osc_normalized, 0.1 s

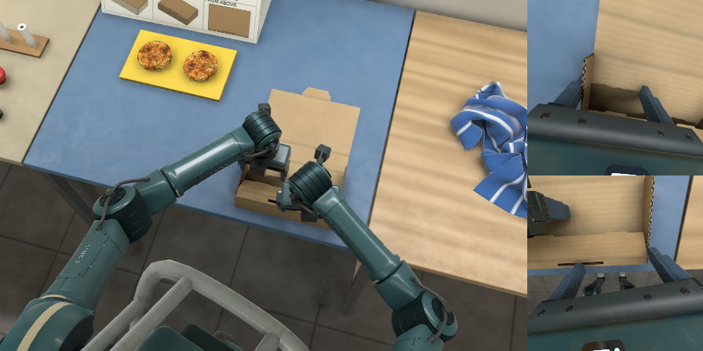R 491 -52 60, 15 -1 -99, 19 -98 4, 103. L 568 74 16, 6 3 -100, 0 -100 -3, 83. Base. Camera 67 -105 1184, 38 14 -91, 28 -96 -3

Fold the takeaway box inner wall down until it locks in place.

[-0.001, 0.015, 0.001, -0.020, 0.002, 0.009, -0.64, 0.000, 0.000, 0.000, 0.000, 0.000, 0.000, -0.51, 0.000, 0.000, 0.000]
